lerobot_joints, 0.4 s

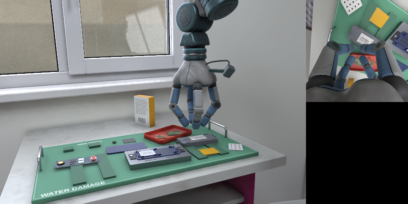R joints 36 -69 18 103 -1 59 -52, 513 109 61, 0 0 -100, 8 100 0, 26, tips 0 -23 158, 23 0 157, 0 22 157, -22 0 157. Torso joints 403. Camera -116 274 246, 98 -9 -20, -10 -99 -3
{"j1.pos": 36.2, "j2.pos": -68.8, "j3.pos": 18.5, "j4.pos": 102.9, "j5.pos": -0.6, "j6.pos": 58.6, "j7.pos": -52.0, "grip.pos": 16, "thumb_x.pos": 0.0, "thumb_y.pos": -22.7, "thumb_z.pos": 157.5, "index_x.pos": 22.7, "index_y.pos": 0.0, "index_z.pos": 157.5, "middle_x.pos": 0.0, "middle_y.pos": 22.5, "middle_z.pos": 157.3, "ring_x.pos": -22.4, "ring_y.pos": 0.0, "ring_z.pos": 157.2, "t1.pos": 403.2}

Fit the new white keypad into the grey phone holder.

{"j1.pos": 44.9, "j2.pos": -75.2, "j3.pos": 7.8, "j4.pos": 119.4, "j5.pos": -0.6, "j6.pos": 52.9, "j7.pos": -42.7, "grip.pos": 16, "thumb_x.pos": 0.0, "thumb_y.pos": -22.1, "thumb_z.pos": 157.2, "index_x.pos": 23.1, "index_y.pos": 0.0, "index_z.pos": 157.6, "middle_x.pos": 0.0, "middle_y.pos": 21.7, "middle_z.pos": 157.4, "ring_x.pos": -22.5, "ring_y.pos": 0.0, "ring_z.pos": 157.0, "t1.pos": 403.2}
